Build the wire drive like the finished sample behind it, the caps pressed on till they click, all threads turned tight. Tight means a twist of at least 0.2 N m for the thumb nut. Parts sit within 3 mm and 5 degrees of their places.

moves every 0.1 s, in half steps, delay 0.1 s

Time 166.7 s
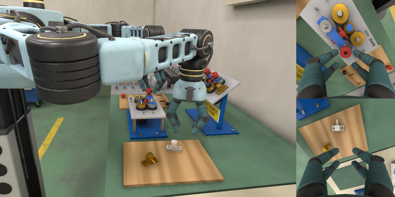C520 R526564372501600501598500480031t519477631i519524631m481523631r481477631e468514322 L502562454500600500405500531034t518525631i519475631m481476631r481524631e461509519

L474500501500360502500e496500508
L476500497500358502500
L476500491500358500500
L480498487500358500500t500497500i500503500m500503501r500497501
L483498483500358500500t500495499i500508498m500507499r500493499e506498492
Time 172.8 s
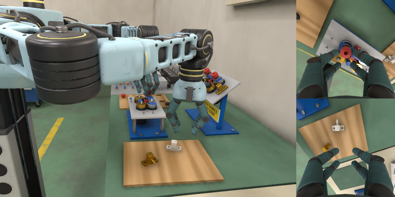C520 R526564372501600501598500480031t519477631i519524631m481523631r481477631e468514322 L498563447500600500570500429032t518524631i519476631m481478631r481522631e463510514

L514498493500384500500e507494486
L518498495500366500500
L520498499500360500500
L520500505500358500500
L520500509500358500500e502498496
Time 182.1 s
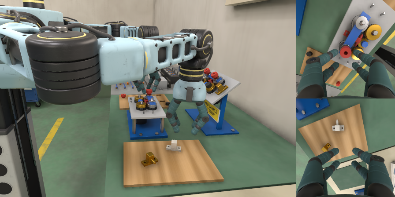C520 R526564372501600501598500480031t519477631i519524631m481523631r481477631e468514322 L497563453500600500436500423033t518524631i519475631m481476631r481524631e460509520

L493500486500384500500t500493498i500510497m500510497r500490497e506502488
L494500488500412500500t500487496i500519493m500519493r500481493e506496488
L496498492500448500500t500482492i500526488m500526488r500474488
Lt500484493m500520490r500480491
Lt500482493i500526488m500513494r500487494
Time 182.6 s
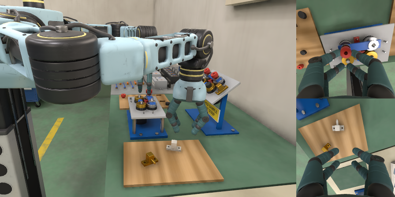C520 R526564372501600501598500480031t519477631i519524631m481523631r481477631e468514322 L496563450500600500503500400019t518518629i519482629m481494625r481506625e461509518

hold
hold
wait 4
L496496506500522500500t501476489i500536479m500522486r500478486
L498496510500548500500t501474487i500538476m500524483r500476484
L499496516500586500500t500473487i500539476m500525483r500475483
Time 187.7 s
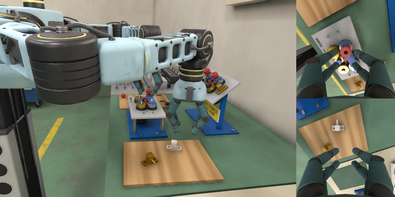C520 R526564372501600501598500480031t519477631i519524631m481523631r481477631e468514322 L500561445500600500596500473038t519527631i519473631m481474631r481526631e463508513

L474460561500452500500
L460480590500430500500
L451506612500412500500e434502599
L447526624500402500500e422510601
L447542626500400502500e410514598
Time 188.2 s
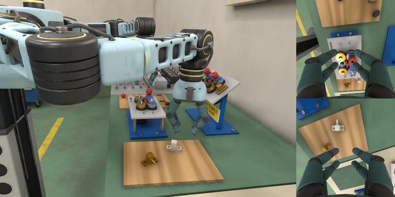C520 R526564372501600501598500480031t519477631i519524631m481523631r481477631e468514322 L493556462501600499598499519039t519528631i519472631m481473631r481527631e452507531

L447552626500400502500
L445560624500400504500
L447564622500402502500
L447568620502402502500
L447572618502404502500
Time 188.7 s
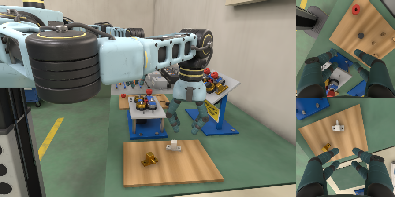C520 R526564372501600501598500480031t519477631i519524631m481523631r481477631e468514322 L483567486501600499564500577039t519528631i519472631m481473631r481527631e433511546

L452570610502412502500
L456566596500422502500
L467554573500442502500
L478540547502460500500
L489524526502478500500
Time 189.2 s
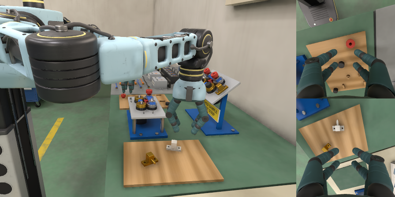C520 R526564373501600501598500480031t519477631i519524631m481523631r481477631e468514322 L473582509500600499505501600039t519528631i519472631m481473631r481527631e412513553

L494512510
hold
hold
L498498500
hold
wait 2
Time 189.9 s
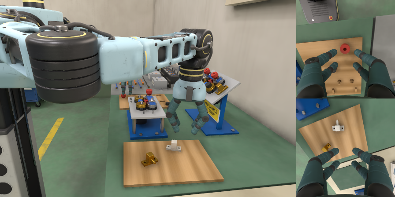C520 R526564373501600501598500480031t519477631i519524631m481523631r481477631e468514322 L472585513500600500496500600039t519528631i519472631m481473631r481527631e409514554

L500500498
hold
hold
L498500498
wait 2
L496508498
L494516498
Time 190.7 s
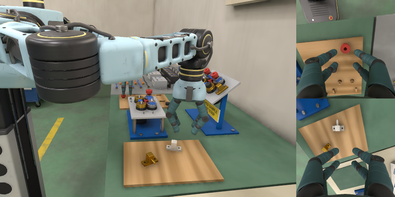C520 R526564373501600501598500480031t519477631i519524631m481523631r481477631e468514322 L472585512500600500496500600039t519528631i519472631m481473631r481527631e410514554

L494524498
L496524500t500494500i500506500m500506500r500495500
L498518500t500488500i500512500m500512500r500489500
Lt500488500i500513500m500512500r500489500
Li500511500m500511500r500489500
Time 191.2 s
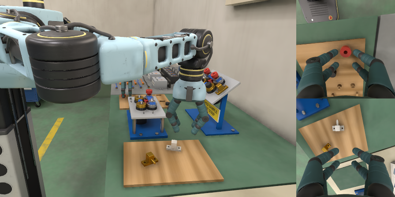C520 R526564373501600501598500480031t519477631i519524631m481523631r481477631e468514322 L472590512500600500496500600025t519520631i519479631m481479631r481521631e410515554

Lt500497499i500505498m500503499r500497499
Lt500493497i500511495m500507496r500494497
Lt500490495i500516492m500511494r500490495
Lm500510495
L498496498500498500500t500487496i500519494m500509497r500491497
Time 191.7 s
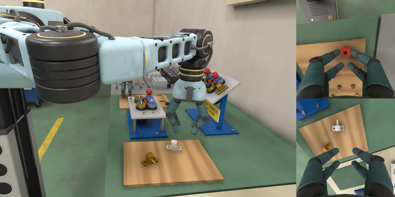C520 R526564373501600501598500480031t519477631i519524631m481523631r481477631e468514322 L472590512500600500496500600021t519518631i519481631m481492627r481509628e410515554

L498486498t500488496
L500472492500492500500i500518494m500504499
L507450476500474500500
L514432455500450500500
L523420429500424500500e561488488
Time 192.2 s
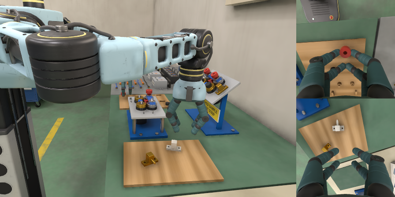C520 R526564373501600501598500480031t519477631i519524631m481523631r481477631e468514322 L472586511500600500490500599020t519517631i519481632m481494627r481507627e410514554

L530420411500404500500e583486479
L534424399500392500500
L534430393500386500500
L534436393500382500500
L534442391498382500500
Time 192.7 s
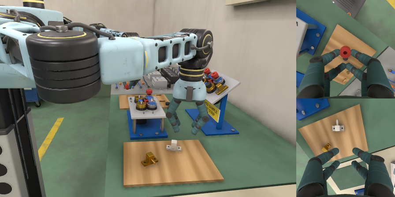C520 R526564372501600501598500480031t519477631i519524631m481523631r481477631e468514322 L479568490500600501422500563020t519517631i519481632m481494627r481507627e432512547

L534448391498380498500i500519492e599484434
L532452391498380498500e593480430
L534456391498380498500e585478421
L534460391498380498500e580478413
L534466389498378498500e572478409
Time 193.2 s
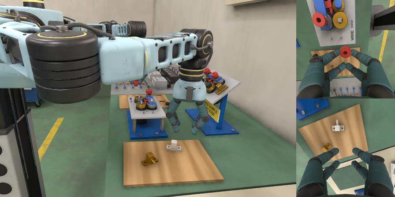C520 R526564372501600501598500480031t519477631i519524631m481523631r481477631e468514322 L487558468500600501401500486020t519517631i519481631m481494627r481507627e449508534

L534472389498378498500
L536480389498378498500
L534490393498380498500
L532510405498392498500
L525528421498408498500
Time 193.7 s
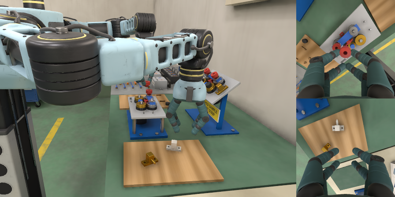C520 R526564372501600501598499480031t519477631i519524631m481523631r481477631e468514322 L495552443499600501452500412020t519517631i519481631m481494627r481507627e463504512

L516538449498438498500
L509536472498466498500
L504526492
L500512500
hold
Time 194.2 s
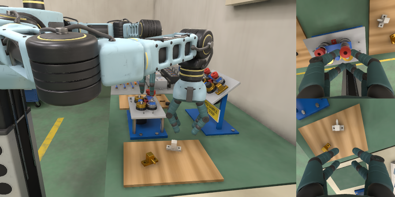C520 R526564372501600501598500480031t519477631i519524631m481523631r481477631e468514322 L499559432499600500495500400020t519517631i519481631m481494627r481507627e467507501

L498500504500500498500
hold
hold
L498502504
L498504506
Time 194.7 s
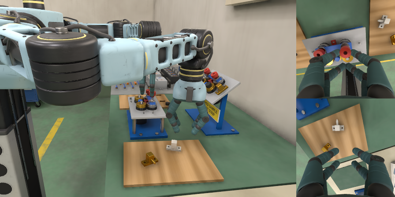C520 R526564372501600501598500480031t519477631i519524631m481523631r481477631e468514322 L499559432500600500495500400020t519517631i519481631m481494627r481507627e467507502

L498506504
L498508504e500496500
L496510502
L496510502
L496510502
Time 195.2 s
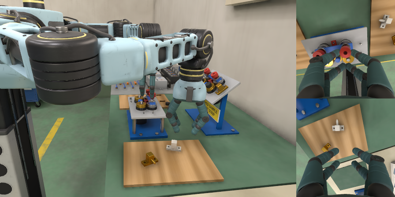C520 R526564372501600501598500480031t519477631i519524631m481523631r481477631e468514322 L499561432500600500495500400020t519517631i519481631m481494627r481507627e467507502

L498508502
L498506502
hold
hold
L498502506500522500500t500486495i500522491m500507496r500493496
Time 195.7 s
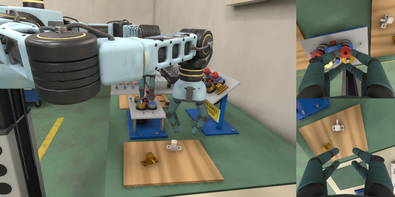C520 R526564372501600501598500480031t519477631i519524631m481523631r481477631e468514322 L499562432500600500495500400020t519518631i519482631m481494627r481507627e467508502

L500502510500548500500t500481493i500529486m500514492r500486492
L501502516500586500500t500481492i500530485m500515491r500485491
L505502520500616502500
L511502520500634502500e498504510
L515502519500640500500e498500508
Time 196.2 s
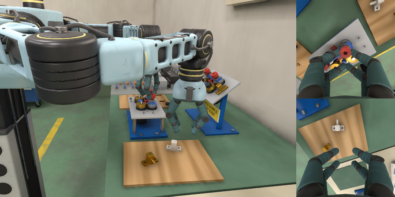C520 R526564372501600501598500480031t519477631i519524631m481523631r481477631e468514322 L500562435500600500444500417019t519517631i519482631m481495626r481506627e467508504

L517502515500642500500e500500502
L520502511500642500500e502502498
L522502505500642500500e502502492
L522502501500642500500e505502486
L520502495500644500500e505502482
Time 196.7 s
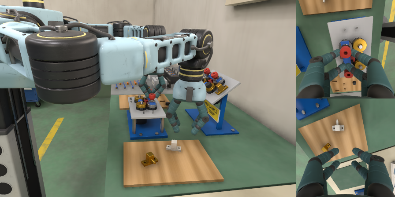C520 R526564372501600501598500480031t519477631i519524631m481523631r481477631e468514322 L505562437500600499402500520019t519517631i519482631m481495626r481506627e467508504

L518502491500644500500e507502478
L515502487500642500500e505502476
L511502482500642498500e505500474
L507502480500642498500e505500474
L503502480500642498500e505502474
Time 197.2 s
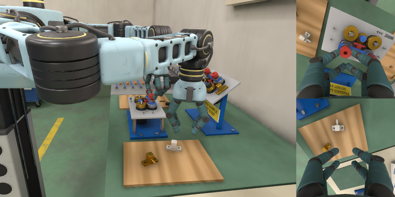C520 R526564372501600501598500480031t519477631i519524631m481523631r481477631e468514322 L508562434499600499461500592019t519517631i519482631m481495626r481506627e468508500

L497502480500642500500e505502476
L491502480500642500500e503502478
L487502481500642500500e503502482
L483502483500644500500e503502486
L478502487500644500500e500502492
